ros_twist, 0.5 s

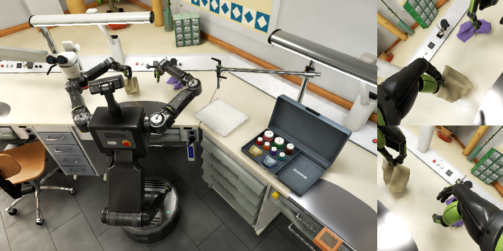R 590 -104 156, 2 22 -97, 95 30 9, 41, tips 15 19 124, 24 75 125, 7 75 125, -10 40 66, -22 39 60. L 605 115 152, 4 -2 -100, -91 41 -4, 0, tips 18 -47 122, 16 -59 126, 4 -49 123, -10 -43 56, -22 -42 51. Base. Camera -938 -536 1235, 69 10 -71, 8 -99 -6

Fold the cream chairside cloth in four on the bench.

right_twist: {linear: {x: -0.001, y: 0.001, z: 0.000}, angular: {x: 0.00, y: 0.00, z: 0.00}}
right_gripper: {position: 0.041}
right_thumb: {thumb_x: 0.000, thumb_y: 0.000, thumb_z: 0.000}
right_index: {index_x: 0.000, index_y: 0.000, index_z: 0.000}
right_middle: {middle_x: 0.000, middle_y: 0.000, middle_z: 0.000}
right_ring: {ring_x: 0.000, ring_y: 0.000, ring_z: 0.000}
right_little: {little_x: 0.000, little_y: 0.000, little_z: 0.000}
left_twist: {linear: {x: -0.066, y: -0.009, z: -0.035}, angular: {x: 0.05, y: 0.09, z: 0.00}}
left_gripper: {position: 0.000}
left_thumb: {thumb_x: 0.000, thumb_y: 0.000, thumb_z: 0.000}
left_index: {index_x: 0.000, index_y: 0.000, index_z: 0.000}
left_middle: {middle_x: 0.000, middle_y: 0.000, middle_z: 0.000}
left_ring: {ring_x: 0.000, ring_y: 0.000, ring_z: 0.000}
left_little: {little_x: 0.000, little_y: 0.000, little_z: 0.000}
cmd_vel: {linear: {x: 0.000, y: 0.000}, angular: {z: 0.000}}
